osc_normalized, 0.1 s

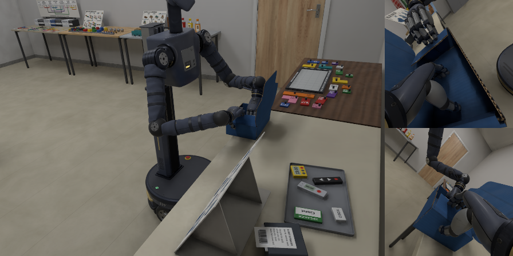R 433 -77 823, 8 55 -83, -10 83 55, 62, tips 15 9 125, 21 85 126, 4 86 125, -13 86 121, -28 88 109. L 458 75 756, 2 -1 -100, -12 99 -1, 86, tips 15 5 124, 21 -96 125, 4 -95 125, -12 -97 122, -28 -96 107. Base. Camera 987 -1339 1543, -48 73 -48, 85 52 -6

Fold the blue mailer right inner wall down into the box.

[-0.003, 0.002, -0.007, -0.038, -0.004, -0.007, -0.19, 0.000, 0.026, 0.001, 0.002, -0.012, -0.001, 0.000, -0.007, 0.000, 0.000, -0.012, 0.000, 0.000, -0.013, 0.000, 0.000, 0.000, 0.000, 0.000, 0.000, 0.000, -0.72, 0.000, 0.000, 0.000, 0.000, 0.000, 0.000, 0.000, 0.000, 0.000, 0.000, 0.000, 0.000, 0.000, 0.000, 0.000, 0.000, 0.000, 0.000]
